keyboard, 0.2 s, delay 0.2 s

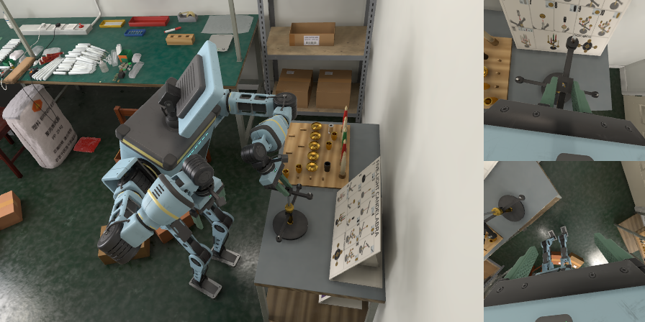R -227 1031 735, 0 100 0, -58 0 -82, 110. L 27 1197 929, 53 82 -22, -38 0 -93, 27. Base. Camera 1445, -9 73 67, 99 12 0

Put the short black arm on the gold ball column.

L> f5 x15
